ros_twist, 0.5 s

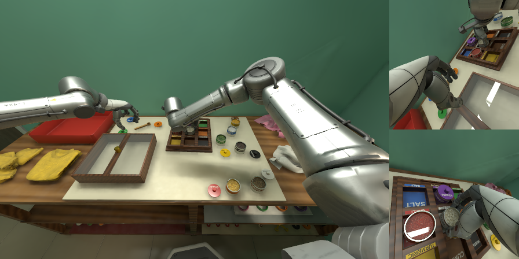R 697 -75 63, 1 0 -100, 60 -80 1, 47, tips 13 18 134, 26 81 136, 6 81 135, -11 47 60. L 661 220 172, 0 -1 -100, -76 65 -1, 50, tips 13 -18 134, 26 -84 135, 7 -84 135, -11 -43 71. Base. Camera 139 -11 565, 74 -12 -67, -16 -99 0

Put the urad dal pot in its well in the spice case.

right_twist: {linear: {x: 0.000, y: -0.001, z: 0.028}, angular: {x: 0.00, y: 0.00, z: 0.01}}
right_gripper: {position: 0.051}
right_thumb: {thumb_x: -0.002, thumb_y: -0.032, thumb_z: 0.003}
right_index: {index_x: 0.002, index_y: 0.018, index_z: 0.002}
right_middle: {middle_x: 0.000, middle_y: 0.017, middle_z: 0.003}
right_ring: {ring_x: 0.000, ring_y: 0.000, ring_z: 0.000}
left_twist: {linear: {x: 0.000, y: 0.000, z: 0.000}, angular: {x: 0.00, y: 0.00, z: 0.00}}
left_gripper: {position: 0.071}
left_thumb: {thumb_x: -0.003, thumb_y: 0.018, thumb_z: 0.000}
left_index: {index_x: 0.000, index_y: -0.018, index_z: 0.000}
left_middle: {middle_x: 0.000, middle_y: -0.018, middle_z: 0.000}
left_ring: {ring_x: 0.000, ring_y: 0.000, ring_z: 0.000}
cmd_vel: {linear: {x: 0.000, y: 0.000}, angular: {z: 0.000}}
